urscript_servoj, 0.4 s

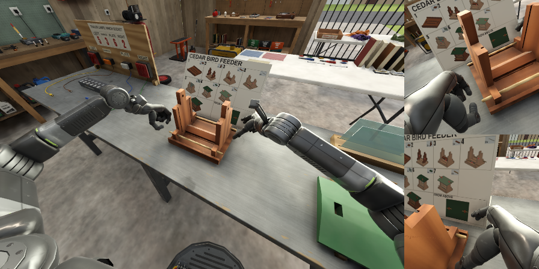R joints 69 29 -66 100 36 -63 96, 593 -5 65, 16 61 -77, 97 -25 0, 96, tips 15 -12 123, 24 106 124, 7 106 125, -10 40 66, -21 39 59. L joints 62 68 -50 98 88 -60 15, 521 315 68, -8 -30 -95, -97 26 0, 8, tips 18 -30 106, 18 -63 108, 7 -43 74, -10 -40 66, -22 -39 59. Torso joints 231. Base. Head 16 40. Camera 125 25 480, 67 21 -71, 27 -96 -3
servoj([1.2103, 0.5054, -1.1466, 1.7450, 0.6201, -1.0984, 1.6751]) # right
rq_move(0) # right
set_thumb([0.015, -0.012, 0.123]) # right
set_index([0.024, 0.106, 0.124]) # right
set_middle([0.007, 0.106, 0.125]) # right
set_ring([-0.010, 0.040, 0.066]) # right
set_little([-0.021, 0.039, 0.059]) # right
servoj([1.0878, 1.1901, -0.8735, 1.7190, 1.5388, -1.0538, 0.2587]) # left
rq_move(234) # left
set_thumb([0.018, -0.030, 0.106]) # left
set_index([0.018, -0.063, 0.108]) # left
set_middle([0.007, -0.043, 0.074]) # left
set_ring([-0.010, -0.040, 0.066]) # left
set_little([-0.022, -0.039, 0.059]) # left
set_torso([0.231])
set_base([0.000, 0.000, 0.0000])
set_head([0.2726, 0.6948])

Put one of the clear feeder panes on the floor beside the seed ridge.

servoj([1.2396, 0.5681, -1.1210, 1.7096, 0.7125, -1.0780, 1.5752]) # right
rq_move(33) # right
set_thumb([0.015, 0.003, 0.124]) # right
set_index([0.024, 0.096, 0.125]) # right
set_middle([0.007, 0.097, 0.125]) # right
set_little([-0.021, 0.040, 0.059]) # right
servoj([1.0882, 1.1897, -0.8737, 1.7197, 1.5379, -1.0543, 0.2598]) # left
rq_move(233) # left
set_index([0.017, -0.063, 0.108]) # left
set_middle([0.007, -0.043, 0.075]) # left
set_base([0.000, 0.000, 0.0003])
